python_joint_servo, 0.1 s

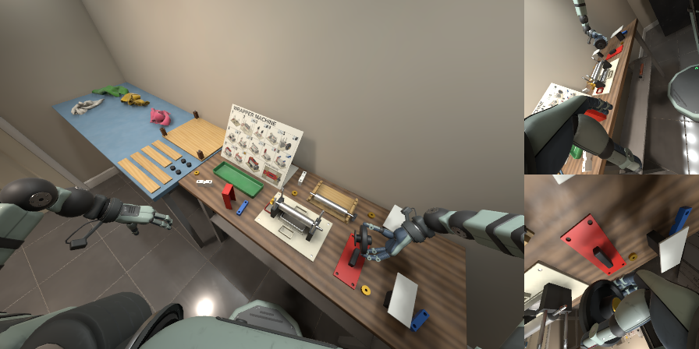R joints 121 47 5 90 0 -66 93, 410 -281 133, 14 95 -27, -68 -11 -73, 81, tips 12 -11 103, 18 86 105, 3 87 105, -11 85 102. L joints 112 107 79 116 78 -28 -139, 298 394 186, 0 0 -100, -42 91 0, 81, tips 13 9 104, 20 -88 105, 5 -89 105, -8 -34 55. Torso joints 840. Base. Camera 131 14 711, 65 12 -75, 18 -98 0
right.servo_j([2.112, 0.828, 0.079, 1.567, -0.006, -1.156, 1.622])
right.gripper.move(0.081)
right.move_thumb(0.012, -0.011, 0.103)
right.move_index(0.018, 0.086, 0.105)
right.move_middle(0.003, 0.087, 0.105)
right.move_ring(-0.011, 0.085, 0.102)
left.servo_j([1.952, 1.861, 1.373, 2.029, 1.362, -0.496, -2.428])
left.gripper.move(0.081)
left.move_thumb(0.013, 0.009, 0.104)
left.move_index(0.020, -0.088, 0.105)
left.move_middle(0.005, -0.089, 0.105)
left.move_ring(-0.008, -0.034, 0.055)
torso.move(0.840)
base.move(0.000, 0.000, 0.000)

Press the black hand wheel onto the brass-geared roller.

right.servo_j([1.858, 1.029, 0.428, 1.594, -0.069, -1.124, 1.905])
right.gripper.move(0.070)
right.move_thumb(0.011, 0.026, 0.105)
right.move_index(0.017, 0.069, 0.108)
right.move_middle(0.003, 0.076, 0.106)
right.move_ring(-0.010, 0.077, 0.103)
left.servo_j([1.952, 1.860, 1.373, 2.028, 1.362, -0.496, -2.429])
left.move_index(0.020, -0.088, 0.104)
left.move_middle(0.005, -0.088, 0.105)
